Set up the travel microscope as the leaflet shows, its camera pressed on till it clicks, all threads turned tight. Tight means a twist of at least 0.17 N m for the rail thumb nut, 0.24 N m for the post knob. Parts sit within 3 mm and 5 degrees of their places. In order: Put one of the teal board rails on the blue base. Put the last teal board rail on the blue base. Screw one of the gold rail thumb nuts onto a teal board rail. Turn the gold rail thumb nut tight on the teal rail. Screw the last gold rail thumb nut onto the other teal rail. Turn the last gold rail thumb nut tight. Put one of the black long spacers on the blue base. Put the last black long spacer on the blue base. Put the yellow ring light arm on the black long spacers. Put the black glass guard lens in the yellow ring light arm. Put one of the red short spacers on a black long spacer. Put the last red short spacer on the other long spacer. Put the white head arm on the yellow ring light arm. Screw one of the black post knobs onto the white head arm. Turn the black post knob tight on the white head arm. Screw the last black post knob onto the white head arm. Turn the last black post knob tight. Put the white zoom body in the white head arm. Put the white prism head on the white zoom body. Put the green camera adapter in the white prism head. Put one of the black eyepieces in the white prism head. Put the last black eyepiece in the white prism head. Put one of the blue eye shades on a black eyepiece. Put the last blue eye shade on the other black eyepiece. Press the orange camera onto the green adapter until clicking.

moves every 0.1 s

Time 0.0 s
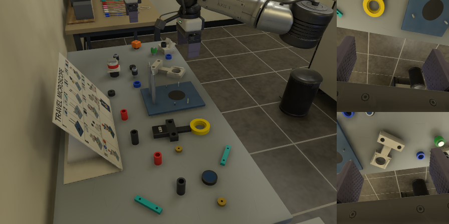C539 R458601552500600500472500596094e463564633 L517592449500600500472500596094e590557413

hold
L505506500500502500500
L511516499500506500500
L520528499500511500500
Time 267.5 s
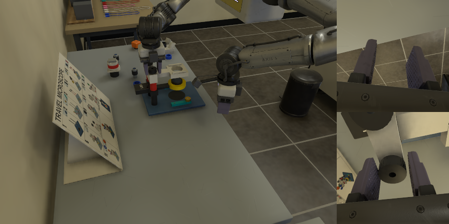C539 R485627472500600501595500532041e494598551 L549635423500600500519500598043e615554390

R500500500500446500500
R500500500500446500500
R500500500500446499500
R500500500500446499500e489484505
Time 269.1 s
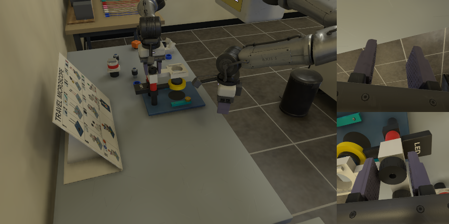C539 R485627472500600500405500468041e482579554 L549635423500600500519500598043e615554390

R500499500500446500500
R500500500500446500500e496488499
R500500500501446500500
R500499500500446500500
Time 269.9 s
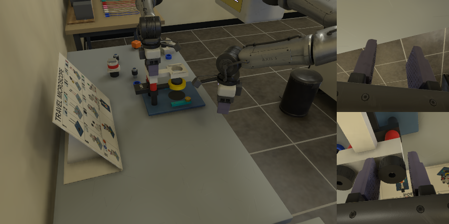C539 R485627472500600500532500405041e480572553 L549635423500600500519500598043e615554390

R500500500500447500500e499493498
R500500500500463500500
hold
R500500500500497500500
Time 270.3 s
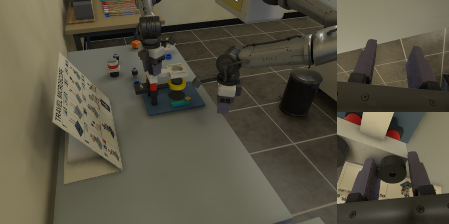C539 R485627472500600500576500434041e480570553 L549635423500600500519500598043e615554390

hold
R500500500500500500487
hold
hold
hold
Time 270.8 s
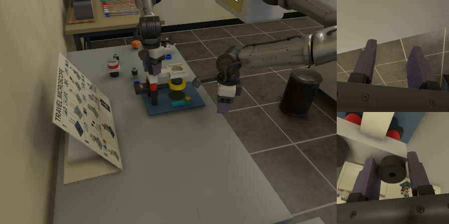C539 R485627472500600500576500435040e480570553 L549635423500600500519500598043e615554390

hold
hold
R500500500500502500500
R500500500500519500500
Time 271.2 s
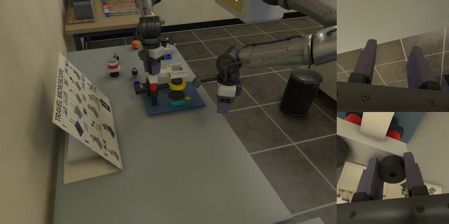C539 R485627472500600500573500432031e480570553 L549635423500600500519500598043e615554390

R500500500500540500500
R500500500500553500500e501505499
R500500500500556500500
R500500500500557500500
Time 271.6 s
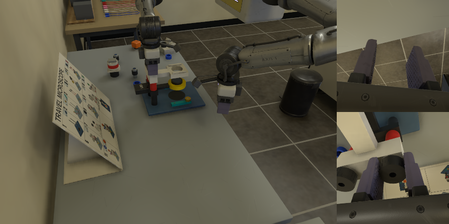C539 R485627472500600500507500400031e481573553 L549635423500600500519500598043e615554390

R500500499500557500500
R500500499500557500500e502506499
R500500499500557500500
R500500499500557500500
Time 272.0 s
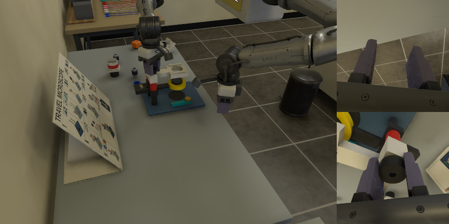C539 R485627472500600500432500427031e481576554 L549635423500600500519500598043e615554390

R500500499500557501500
R500500499500556501500e503508499
R500500499500557500500
R500500499500557500500
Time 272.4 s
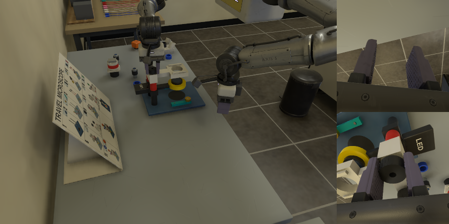C539 R485627472500600501400500500031e483580554 L549635423500600500519500598043e615554390

R500500499500557500500e503508500
R500500499500556500500
R500500499500556501500
R499500499500557501500
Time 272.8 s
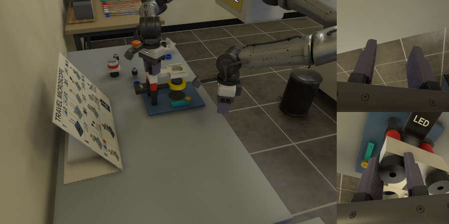C539 R485627472500600501432500573031e484584554 L549635423500600500519500598043e615554390

R499500499500557500500
R499500499500557500500e506511499
R499500499500556501500
R499500499500540501500
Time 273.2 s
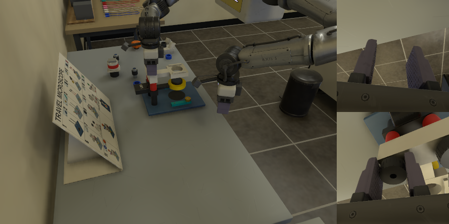C539 R485627472500600500503500600034e487589553 L549635423500600500519500598043e615554390

R502500499500518500500
hold
R502500499
R502500499500501500538
hold
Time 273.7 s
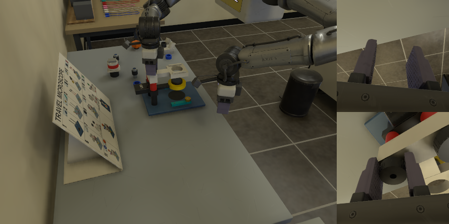C539 R485627472500600500511500599033e487590553 L549635423500600500519500598043e615554390

hold
hold
hold
hold
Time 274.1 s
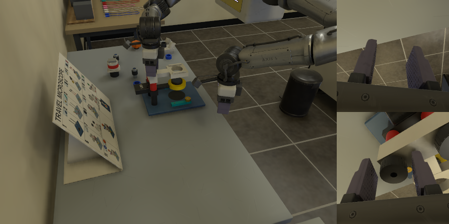C539 R485627472500600500511500599054e488590553 L549635423500600500519500598043e615554390

hold
hold
hold
R500491501
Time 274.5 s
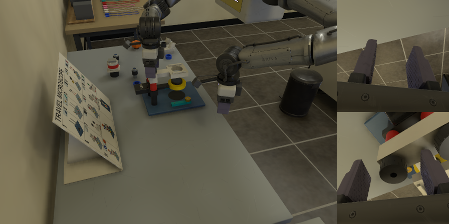C539 R485627472500600500511500599071e488590553 L549635423500600500519500598043e615554390

R499479502
R491471512500499500500
R480471525500498500500e478477525
R472480537500498500500e475478537
